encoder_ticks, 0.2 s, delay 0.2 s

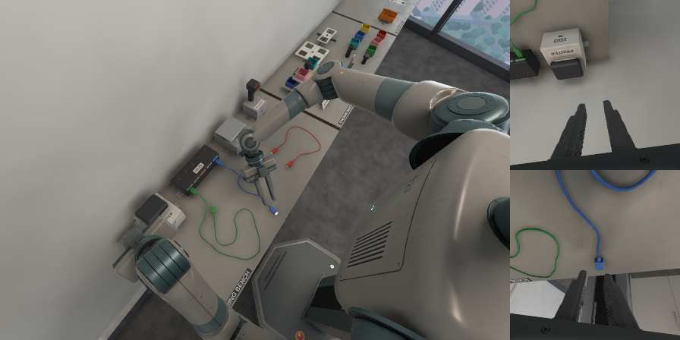R joints 58 36 -99 94 105 -70 -104, 373 -122 63, -60 30 -74, -45 -89 0, 30. L joints 17 9 -4 137 6 -108 10, 588 252 310, 70 0 -71, -1 100 0, 30. Torso joints 873. Base. Camera 265 214 935, 23 -42 -88, -83 -55 4
2708,2455,924,3114,3242,1250,860,30,2241,2149,2002,3609,2116,814,2162,30,873,0,0,2048

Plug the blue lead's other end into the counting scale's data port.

2712,2405,900,3100,3217,1190,793,30,2242,2149,2002,3609,2117,813,2162,30,873,0,0,2048
